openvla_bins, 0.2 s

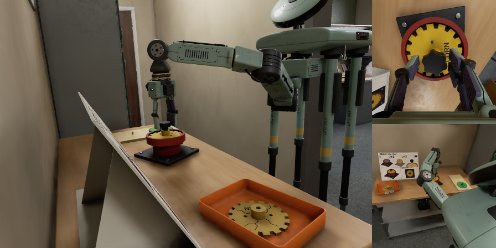R -76 -5 906, 5 97 23, 74 -19 64, 53. Camera 317, -5 -97 -22

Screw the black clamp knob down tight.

128 128 128 127 101 121 28
